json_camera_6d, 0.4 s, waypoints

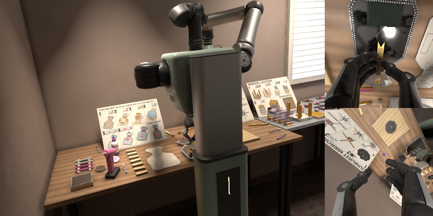R 311 -272 1545, 9 97 24, -31 26 -92, 33, tips 0 -27 145, 23 25 147, 0 25 147, -23 25 147. L 180 186 1369, 10 96 25, -95 17 -28, 8, tips 0 14 144, 23 -12 146, 0 -12 146, -23 -12 146. Base. Camera 605, -10 -96 -25
{"right": {"position": [0.311, -0.272, 1.545], "rotation": [0.948, -0.007, -0.318, -0.306, 0.257, -0.917], "gripper": 0.033, "thumb": [0.000, -0.027, 0.145], "index": [0.023, 0.025, 0.147], "middle": [0.000, 0.025, 0.147], "ring": [-0.023, 0.025, 0.147]}, "left": {"position": [0.180, 0.186, 1.369], "rotation": [0.310, 0.205, -0.928, -0.946, 0.166, -0.280], "gripper": 0.008, "thumb": [0.000, 0.014, 0.144], "index": [0.023, -0.012, 0.146], "middle": [0.000, -0.012, 0.146], "ring": [-0.023, -0.012, 0.146]}, "base": [0.000, 0.000, 0.000]}

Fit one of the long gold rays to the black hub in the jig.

{"right": {"position": [0.312, -0.272, 1.546], "rotation": [0.948, -0.006, -0.318, -0.306, 0.256, -0.917], "gripper": 0.034, "thumb": [0.000, -0.026, 0.145], "index": [0.023, 0.025, 0.147], "middle": [0.000, 0.025, 0.147], "ring": [-0.023, 0.025, 0.147]}, "left": {"position": [0.180, 0.186, 1.370], "rotation": [0.311, 0.204, -0.928, -0.946, 0.164, -0.280], "gripper": 0.000, "thumb": [0.000, -0.008, 0.133], "index": [0.023, 0.002, 0.140], "middle": [0.000, 0.001, 0.141], "ring": [-0.023, 0.001, 0.141]}, "base": [-0.022, -0.108, -0.001]}
